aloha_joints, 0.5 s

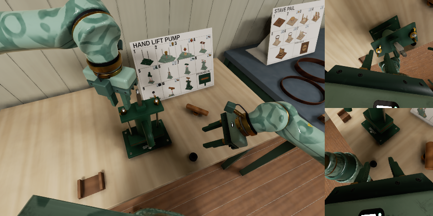R joints 43 49 -53 113 -115 74 -67, 406 -108 115, -3 67 -74, 100 3 0, 54. L joints 104 47 -90 125 -121 112 32, 394 173 264, 1 0 -100, -17 -99 0, 31. Torso joints 315. Base. Head 9 52. Camera 149 12 584, 61 10 -79, 16 -99 0
[1.820, 0.814, -1.563, 2.174, -2.104, 1.948, 0.561, 0.28, 0.757, 0.848, -0.931, 1.980, -2.014, 1.298, -1.162, 0.49, 0.315, 0.000, 0.000, 0.000, 0.158, 0.908]

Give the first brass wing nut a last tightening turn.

[1.782, 0.813, -1.583, 2.177, -2.137, 1.916, 0.579, 0.28, 0.757, 0.847, -0.932, 1.979, -2.014, 1.298, -1.162, 0.49, 0.315, 0.000, 0.000, 0.000, 0.157, 0.908]
